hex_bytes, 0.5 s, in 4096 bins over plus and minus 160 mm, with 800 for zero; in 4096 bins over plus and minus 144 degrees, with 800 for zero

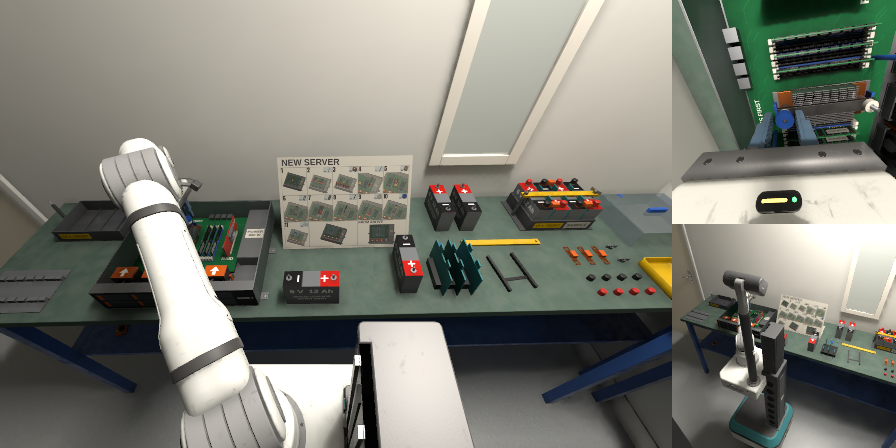R -502 660 670, 0 100 0, -2 0 -100, 32. Base. Head -90 46. Camera 737, 0 72 70, 100 0 0

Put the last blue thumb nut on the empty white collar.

8188056DD800800804B11800800800800800
